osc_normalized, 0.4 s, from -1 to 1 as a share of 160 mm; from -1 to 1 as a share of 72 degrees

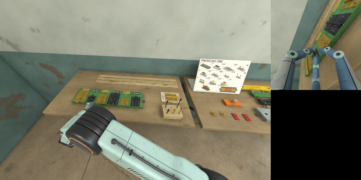R 519 416 949, 93 -30 -22, -21 7 -97, 22, tips 0 -19 147, 16 10 147, -16 9 146. Base. Head -12 46. Camera 51 194 1538, 68 -14 -72, -20 -98 0

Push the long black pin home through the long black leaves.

[-0.124, -0.476, 0.198, -0.017, 0.132, -0.214, 0.70, 0.000, 0.000, 0.000, 0.000, 0.000, 0.000, 0.000, 0.000, 0.000, 0.000, 0.000, 0.000, 0.000, 0.000]
